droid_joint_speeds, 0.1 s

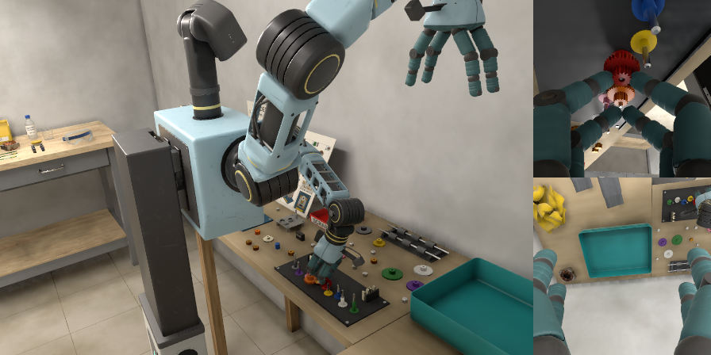R joints 10 144 10 78 -37 115 91, 328 -412 590, 0 0 -100, 0 100 0, 112, tips 19 -66 131, 19 66 131, -19 66 131, -19 -66 131. L joints 75 -12 -111 79 -91 89 -61, 289 -55 42, -16 34 -93, -90 -43 0, 12, tips 18 14 131, 19 -15 131, -19 -8 129, -19 8 129. Torso joints 799. Base. Camera -250 -930 727, 39 85 -36, 89 -45 -8

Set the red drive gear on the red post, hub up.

[0.00, 0.00, 0.00, 0.00, 0.00, 0.00, 0.00, 0.00, 0.000, 0.000, 0.000, 0.000, 0.000, 0.000, 0.000, 0.000, 0.000, 0.000, 0.000, 0.000, 0.00, 0.00, -0.01, -0.02, 0.00, 0.00, -0.02, 1.00, 0.000, 0.000, 0.000, 0.000, 0.000, 0.000, 0.000, 0.000, 0.000, 0.000, 0.000, 0.000, 0.000, 0.000, 0.000, 0.00]
